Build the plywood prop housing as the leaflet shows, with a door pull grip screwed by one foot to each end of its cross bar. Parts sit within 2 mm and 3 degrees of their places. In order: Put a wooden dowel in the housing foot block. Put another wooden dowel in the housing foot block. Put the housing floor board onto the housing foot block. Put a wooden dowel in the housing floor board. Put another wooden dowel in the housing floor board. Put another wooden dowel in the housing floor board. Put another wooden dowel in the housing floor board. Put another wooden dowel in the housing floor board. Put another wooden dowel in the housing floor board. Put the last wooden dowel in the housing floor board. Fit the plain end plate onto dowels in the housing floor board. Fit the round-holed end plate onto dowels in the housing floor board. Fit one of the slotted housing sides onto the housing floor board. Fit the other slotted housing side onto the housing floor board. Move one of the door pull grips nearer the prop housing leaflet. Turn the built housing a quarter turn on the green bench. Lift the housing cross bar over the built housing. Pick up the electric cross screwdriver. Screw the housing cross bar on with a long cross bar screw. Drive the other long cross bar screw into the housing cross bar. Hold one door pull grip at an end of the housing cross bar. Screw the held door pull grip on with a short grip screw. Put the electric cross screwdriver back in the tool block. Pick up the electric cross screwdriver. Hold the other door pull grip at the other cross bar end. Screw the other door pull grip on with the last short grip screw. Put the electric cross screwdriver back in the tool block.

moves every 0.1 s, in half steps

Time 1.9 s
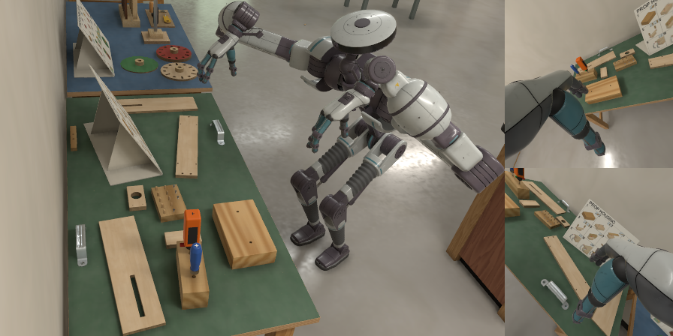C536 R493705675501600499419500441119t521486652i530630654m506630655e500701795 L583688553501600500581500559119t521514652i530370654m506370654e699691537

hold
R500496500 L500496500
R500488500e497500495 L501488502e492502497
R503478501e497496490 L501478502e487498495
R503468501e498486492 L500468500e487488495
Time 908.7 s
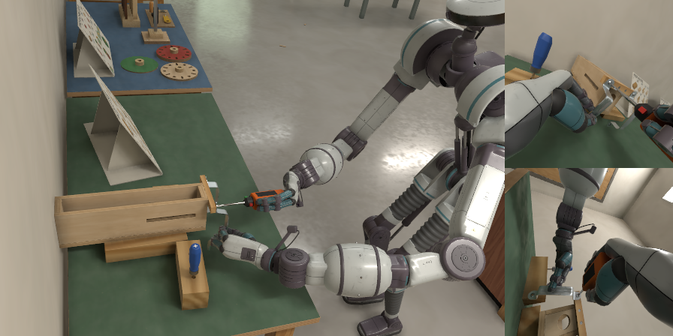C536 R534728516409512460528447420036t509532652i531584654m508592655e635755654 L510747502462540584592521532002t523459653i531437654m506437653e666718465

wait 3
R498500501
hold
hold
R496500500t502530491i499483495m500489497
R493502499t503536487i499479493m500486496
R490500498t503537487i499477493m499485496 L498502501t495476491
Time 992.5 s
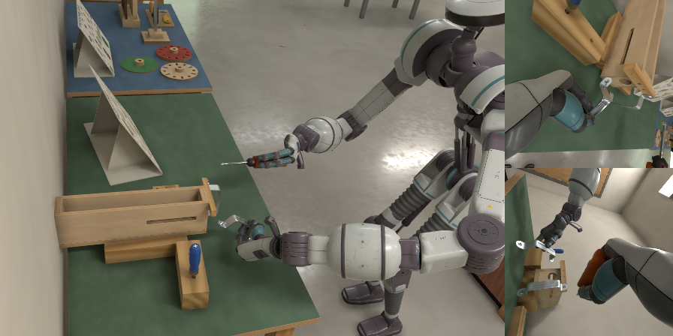C536 R535719557408515463525447419035t527530654i530587655m505585654e641753688 L527747508487521597562426525002t521458653i528436654m506435653e661684447

L511502504509496482500
R500500500 L511504504509496482500
L511504504507494483500
L511504504507494481500
L509502505508496480500
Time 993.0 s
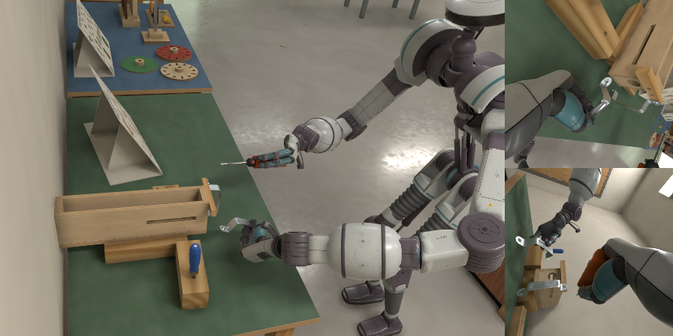C536 R535719557409515463525447419035t527530654i530587655m505585654e641753688 L530748509485516598548415521002t521458653i528436654m506435653e661683447

L509502505509496482500
L511504504509494482500
L511504504509494482500
L511504504509492482500
L511506504510492484500e501492497
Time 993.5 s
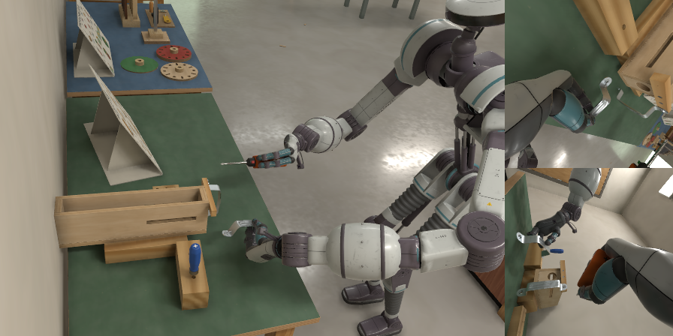C536 R535719557408515463525447419035t527530654i530587655m505585654e641753688 L532748510482510598532407516002t521458653i528436654m506435653e661683447

L512506503510492484500e503492496
L511504504510492484500
L513506505510492484500
L511506504510492484500
L511508504510492484500
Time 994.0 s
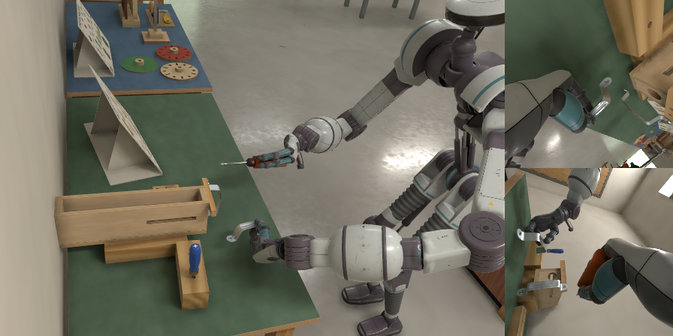C536 R535719557409515462525447419035t527530654i530587655m505585654e641752688 L535749511476505597519402510002t521458653i528436654m506435653e662682446

L512506506510492484500
L513506505510492484500
L512504503508492485500
L511506504508492485500
L508504503507494488500
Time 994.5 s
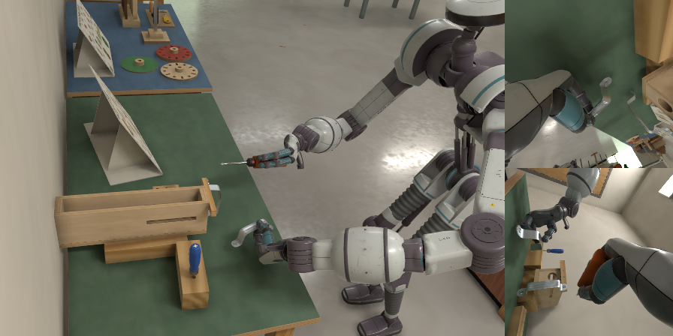C536 R535719557409515462525447419035t527530654i530587655m505585654e641752688 L537751512468501595503400502002t521458653i528436654m506435653e663682446

L505504502505496493500
L503500501503498496500t502478493i501517493m500505498
hold
hold
hold
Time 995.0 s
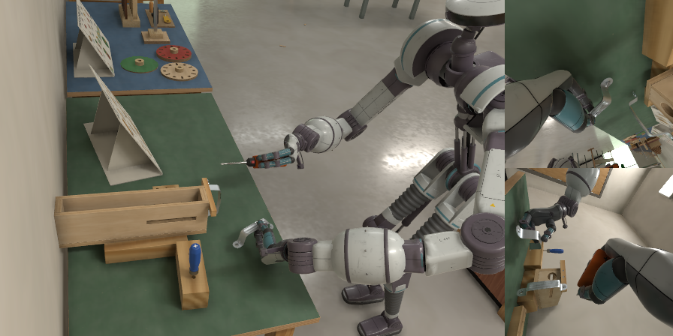C536 R535719557409515463525447419035t527530654i530587655m505585654e641752688 L538752512466499594499400499002t521458653i530437654m505435654e663682446

hold
L500502500496500495500
L498502501491500491500
L498502501489500487500
L498504501489502486500
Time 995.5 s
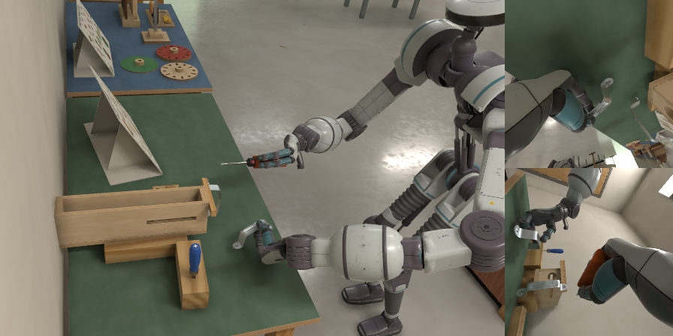C536 R535719557408515463525447419035t527530654i530587655m505585654e641753688 L538752512466506594494400504002t521458653i530437654m505435654e661680446

L498504501489502486500
L496502502487502486500
L497504504487502486500
L497504504488502488500e474474506
L499506503488500488500
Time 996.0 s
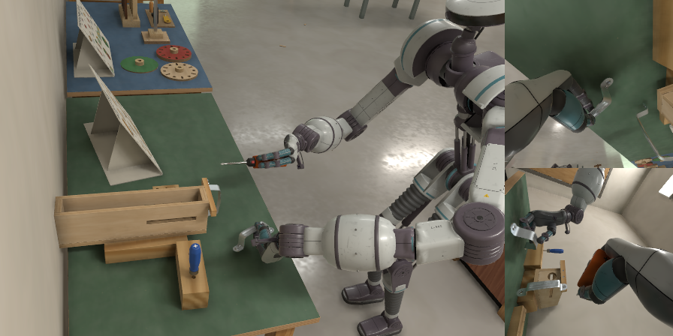C536 R535719557408515463525447419035t527530654i530587655m505585654e641753688 L537754513469519593482403514002t521458653i530437654m505435654e656675447

L498502501488500488500
L499504503488500488500
L497504504486502489500
L499504503487502491500
Rt499528492i500482495 L498502501489500492500
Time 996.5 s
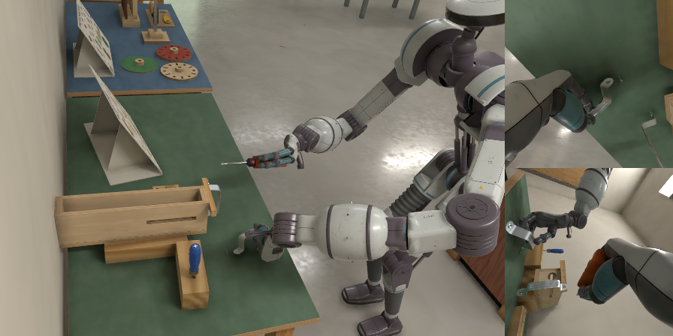C536 R535719557408515463525447419035t527530654i530587655m505585654e641752688 L537756513472533590473407525002t521458653i530437654m505435654e650671449

L500502500
hold
hold
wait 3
L501498502
hold
